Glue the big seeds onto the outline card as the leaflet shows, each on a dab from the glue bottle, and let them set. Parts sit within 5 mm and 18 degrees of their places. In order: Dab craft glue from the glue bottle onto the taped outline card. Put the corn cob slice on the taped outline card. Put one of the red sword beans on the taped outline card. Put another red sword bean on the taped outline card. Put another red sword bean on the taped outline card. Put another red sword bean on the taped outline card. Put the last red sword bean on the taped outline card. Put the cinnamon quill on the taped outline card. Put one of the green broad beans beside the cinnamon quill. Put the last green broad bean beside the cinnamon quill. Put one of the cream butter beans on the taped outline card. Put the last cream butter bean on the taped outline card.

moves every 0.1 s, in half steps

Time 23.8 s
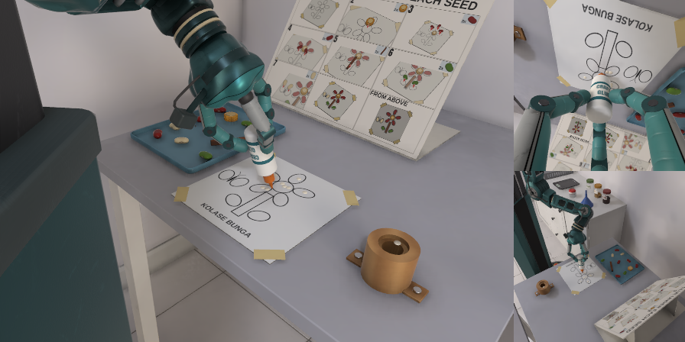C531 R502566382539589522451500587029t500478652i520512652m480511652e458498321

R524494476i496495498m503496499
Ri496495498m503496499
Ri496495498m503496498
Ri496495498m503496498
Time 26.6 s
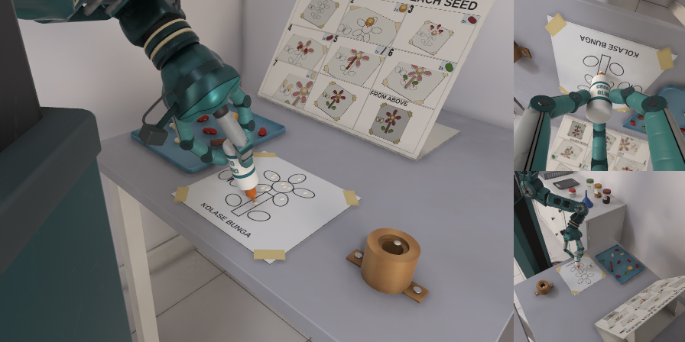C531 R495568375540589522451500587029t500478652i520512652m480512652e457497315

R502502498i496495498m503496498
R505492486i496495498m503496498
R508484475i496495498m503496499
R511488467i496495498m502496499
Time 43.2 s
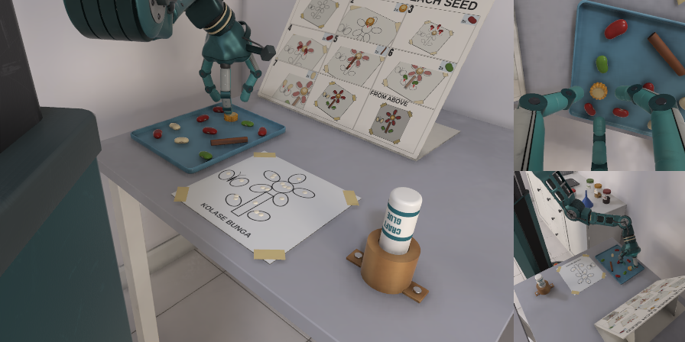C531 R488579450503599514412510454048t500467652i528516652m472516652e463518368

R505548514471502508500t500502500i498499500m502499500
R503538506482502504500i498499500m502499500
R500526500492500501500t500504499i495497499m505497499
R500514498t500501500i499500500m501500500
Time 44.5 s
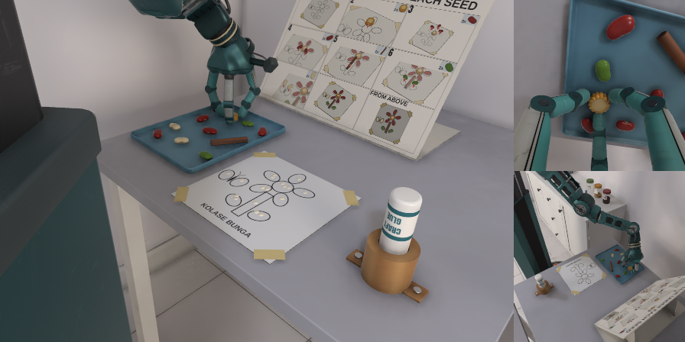C531 R489587452500600500411500454030t500476653i520512653m480512653e465508381

Rt500506500i495497500m505497500
Rt500503498i496497498m504498498
Rt500506496i491495495m509495495
Rt500507496
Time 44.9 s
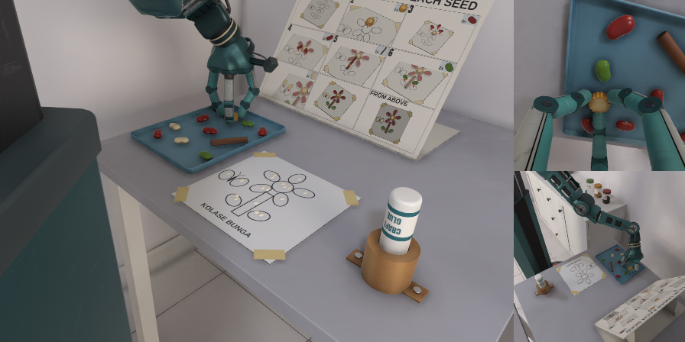C531 R489587452500600500411500454025t500479653i518510653m482511653e465508381

R500500500
R500486498
R501468494504500498500
R505452484510500497500
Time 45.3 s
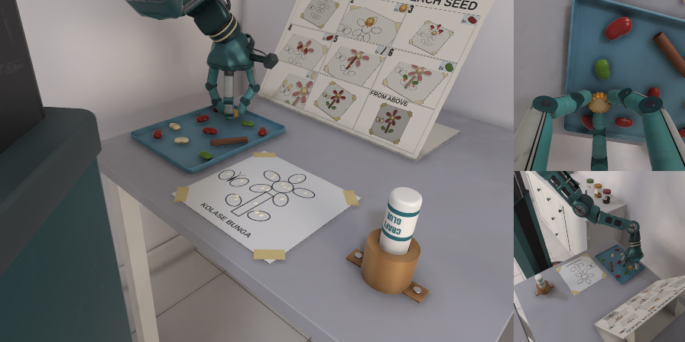C531 R489584451500600501411501454025t500479652i518510652m482510652e465511379

R508444473517500493500
R511452461525500492500
R515470449531502489500
R517486441533502487500
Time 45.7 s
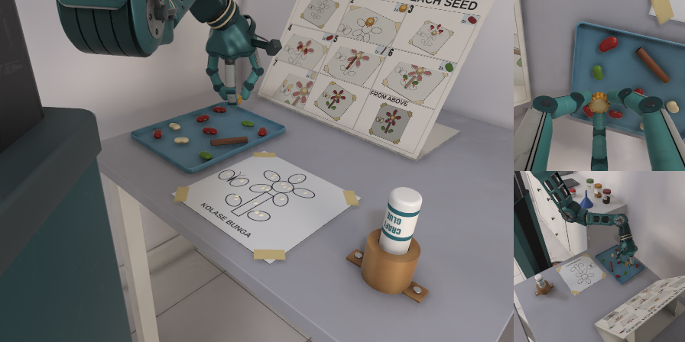C531 R491574444506598518412514455024t500479652i518510652m482510652e463523360

R520494437533502487500
R524498428533500487500
R530500412531502485500
R533502400521502486500
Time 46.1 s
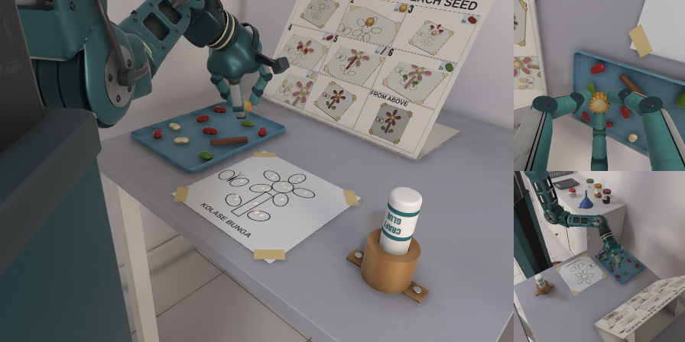C531 R497573429516590540413532462024t500479652i518510652m482510652e460530334

R533502398509502489500
R535502399497504494500
R535504399486504499500
R535506401478502502500
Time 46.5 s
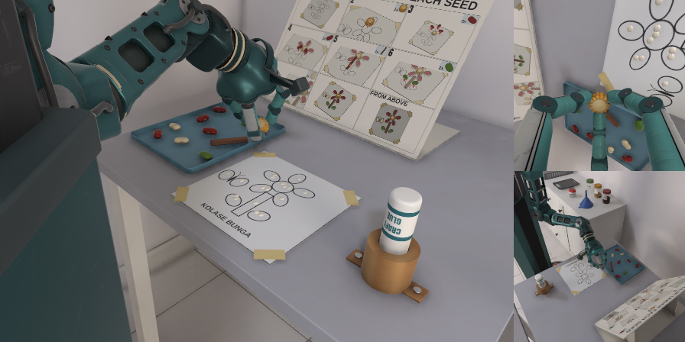C531 R503573410521589541414537464024t500479652i518510652m482510652e455530316

R535508403471502508500
R532508414471504510500
R526508432475502508500
R516506457481500506500
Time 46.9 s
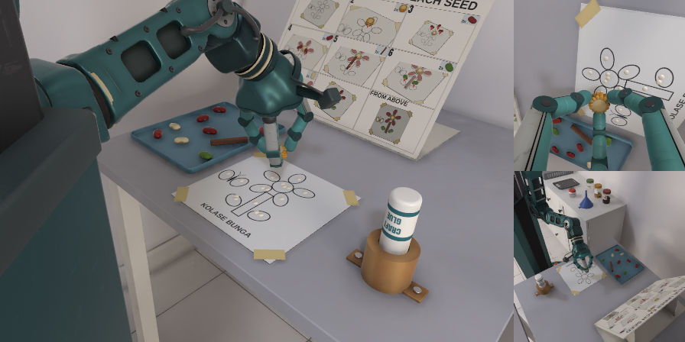C531 R511575389516596522412524459024t500479652i518510652m482510652e452530313

R506502482
hold
R500500500
hold
hold
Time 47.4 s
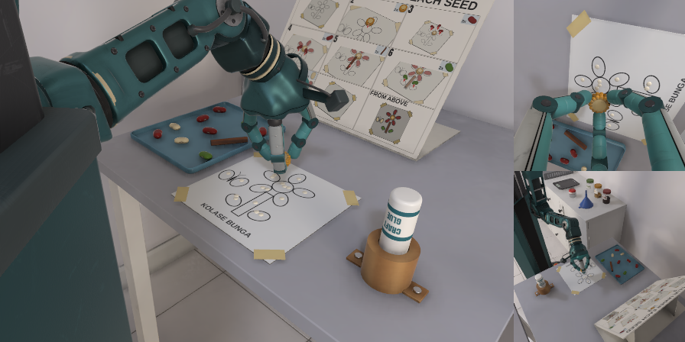C531 R511576387514597518412521458024t500479652i518510652m482510652e452530314

R507518507487502509500
R511534511476502518500
R513542513476500520500
R509546511480500516500
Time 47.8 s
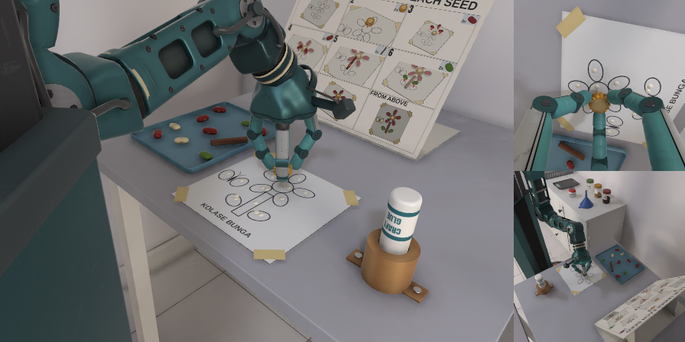C531 R513582388505600505410507457024t500479652i518510652m482510652e457531323

R505538507489500511500
R502524502496500504500
R500512500
R498504500500500500500
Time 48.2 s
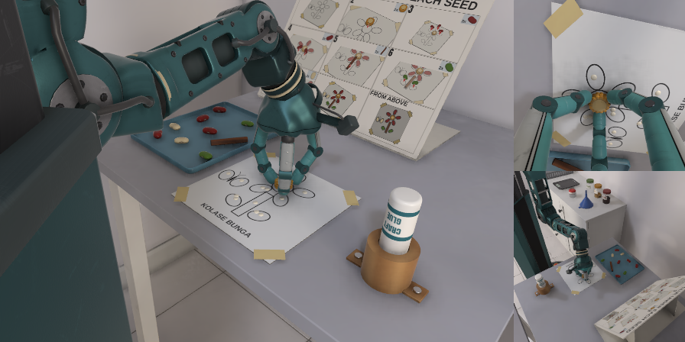C531 R513588389500600500410500457024t500479652i518510652m482510652e460531327

hold
R500502500
Rt500504498i494497497m506496497
Rt500501499i498499499m502499499
R500500500t500499500i501500500m499500500
Rt500499500i501501500m499501500
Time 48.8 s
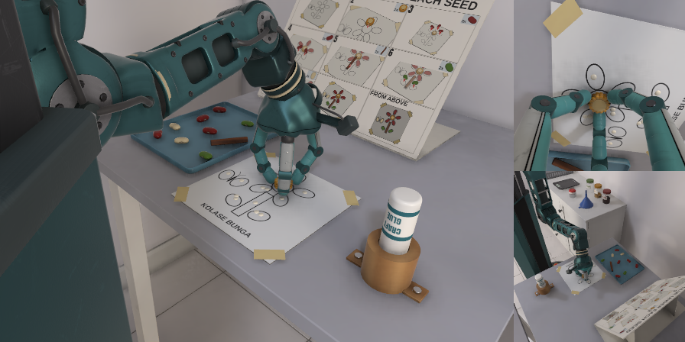C531 R513588389500600500410500457027t500478652i519511652m481511652e460531327

Rt500498500i502501500m498501500
Rt500498500i502501500m498501500
Rt500496500i504502500m496502500
Rt500497500
Ri502501500m498501500
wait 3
R500498500
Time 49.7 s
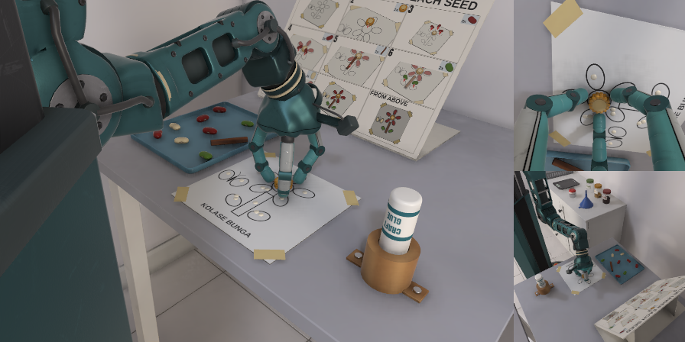C531 R513588389500600500410500457035t500474652i522513652m477513652e460531327

R500496500
R500492500
R500478500
R498462504502500498500
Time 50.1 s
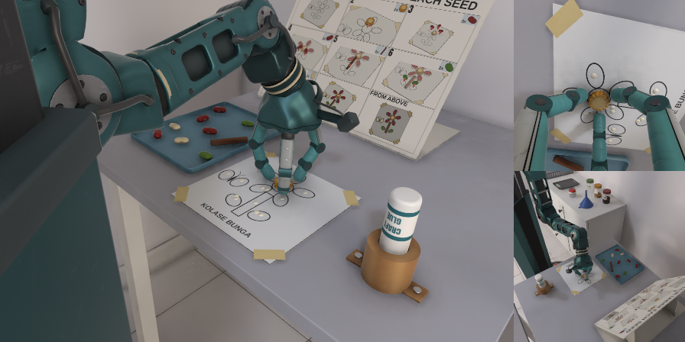C531 R513585389500600500410500457036t500474652i522513652m477513652e460531327

R489446513513498493500
R478438520521496488500
R471452528527496484500
R469476533532496483500
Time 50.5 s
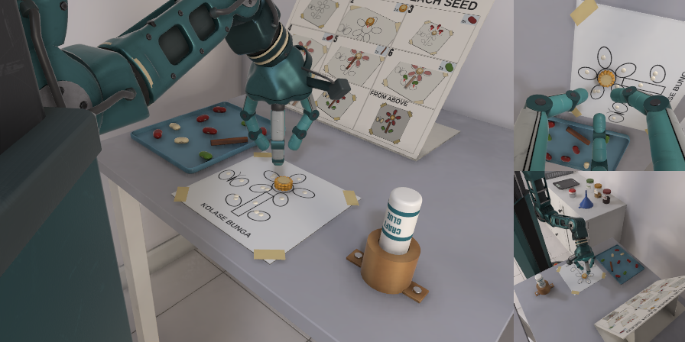C531 R511575392506599511411510456036t500474652i522513652m477513652e457531321

R465492537534496483500
R460500543534496483500
R451502558531494485500
R440502571527490490500i501500500
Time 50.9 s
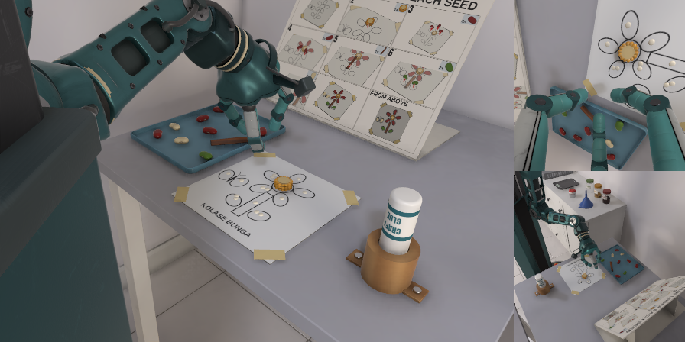C531 R503573401518592534415532458036t500474652i522513652m477513652e454530312

R433502580514490499500
R432504584501490508500
R436506587487490513500
R439508583475490516500
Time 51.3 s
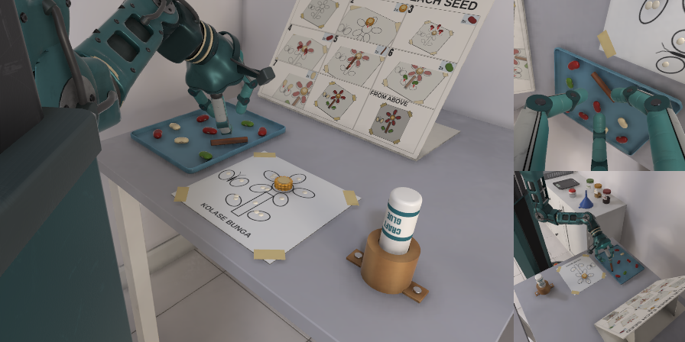C531 R487574421513591540418533453036t500474652i523513652m477513652e458531324

R448508568471492513500
R459508551475494512500
R478504526485496507500
hold
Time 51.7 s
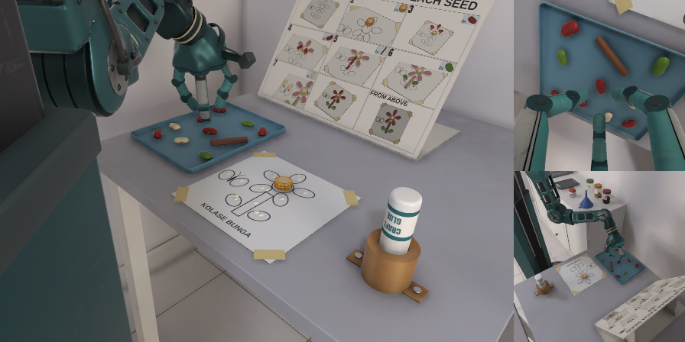C531 R478576431505597525418518446036t500474652i523513652m477513652e459529342

hold
hold
R503516510486504505500t500501500i499499500m501500500
R502532518471508508500t500503499i496498499m504498499
